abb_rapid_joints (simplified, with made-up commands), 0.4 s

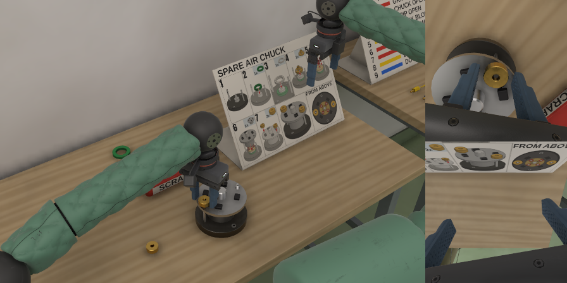R joints 18 110 1 103 113 -104 13, 531 -681 245, 0 0 -100, 0 -100 0, 110. L joints 97 9 -77 109 102 -101 -159, 546 -202 103, 0 1 -100, 99 15 0, 42. Torso joints 446. Camera -40 418 986, 52 -57 -64, -75 -67 -1
T_ROB_R: MoveAbsJ [18.3,109.8,1.1,103.3,113.4,-104.1,13.2], v10, fine, tool0;
T_ROB_R: g_MoveTo 110.0;
T_ROB_L: MoveAbsJ [97.5,8.7,-76.9,108.6,101.6,-101.0,-159.3], v10, fine, tool0;
T_ROB_L: g_MoveTo 41.6;
Set_torso [446.1];

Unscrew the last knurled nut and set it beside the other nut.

T_ROB_L: MoveAbsJ [97.8,8.8,-77.1,108.8,101.7,-100.5,-154.1], v10, fine, tool0;
T_ROB_L: g_MoveTo 18.6;
